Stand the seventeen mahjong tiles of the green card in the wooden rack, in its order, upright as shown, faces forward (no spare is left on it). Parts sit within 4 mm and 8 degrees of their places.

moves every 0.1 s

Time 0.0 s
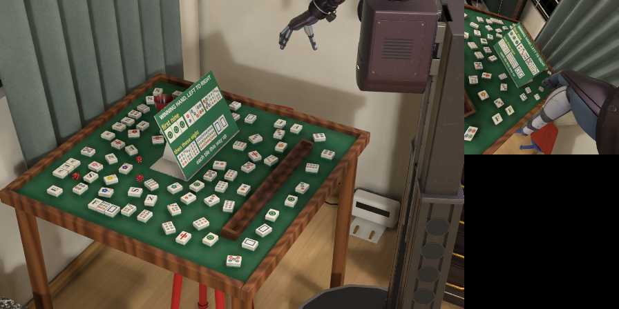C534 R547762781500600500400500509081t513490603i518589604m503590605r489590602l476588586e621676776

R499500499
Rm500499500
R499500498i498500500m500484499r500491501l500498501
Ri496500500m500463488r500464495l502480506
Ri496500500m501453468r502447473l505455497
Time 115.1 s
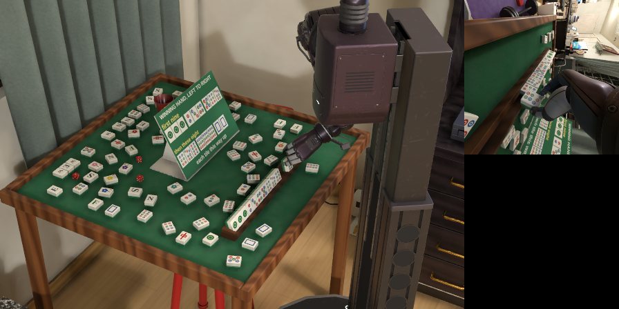C534 R538820711436568535451500413013t513521604i512556605m506537553r492535547l482536543e556741759

hold
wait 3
R499500499
R498500499
hold
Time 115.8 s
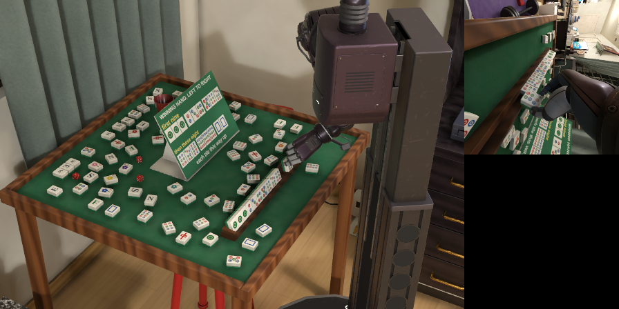C534 R538820711436568536451500413013t513521604i512556605m506537553r492535547l482536543e556741759

R498500499
hold
hold
R496506500e505501499
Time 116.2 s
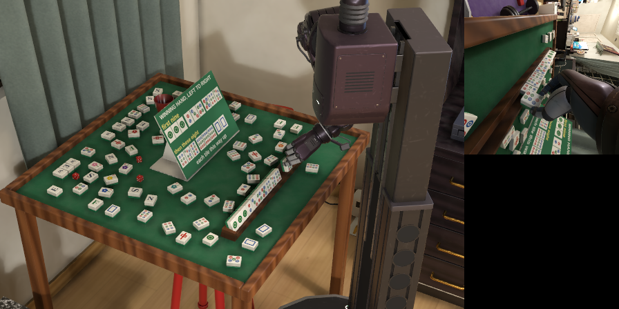C534 R538820711436568536451500413013t513521604i512556605m506537553r492535547l482536543e556741759

R493513500e508504497
R494513499
R496509498
R497505498
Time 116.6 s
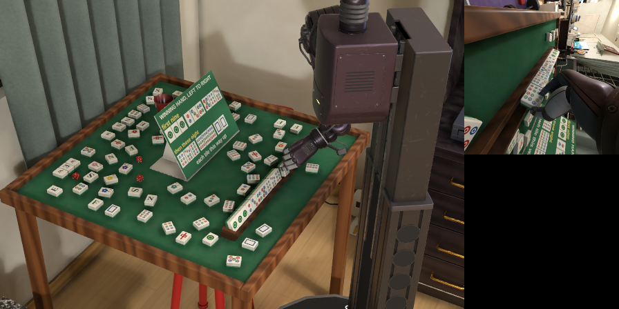C534 R535825711436568536451500413013t513521604i512556605m506537553r492535547l482536543e558744758

R498502497
hold
hold
R499500499
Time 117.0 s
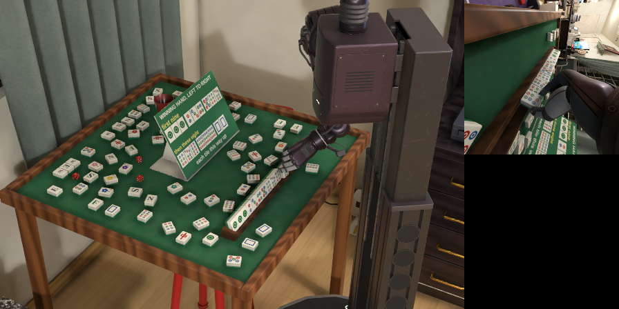C534 R535826710436568536451500413013t513521604i512556605m506537553r492535547l482536543e558744757

hold
Rt501514497i502486496r500501500
R499500499499500499500t500505499i501495499r500501500
R499499499498500497500t500499500i500501500r500499500
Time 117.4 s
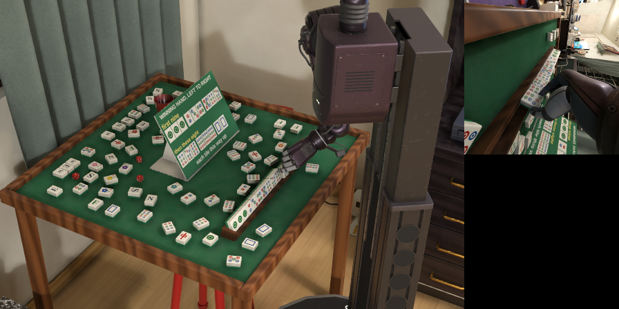C534 R535826710436569536451500413014t513520605i512556605m506537553r492536547l482536543e558744757

R500499499498500497500t500497500i500503500r500499500
R500498499499500497500t500495500i500505500
R504493497499500497500t500487499i500514499m500499504r500499503l500498502
R505488494498501497500t500491500i500511500m500500505l501497503
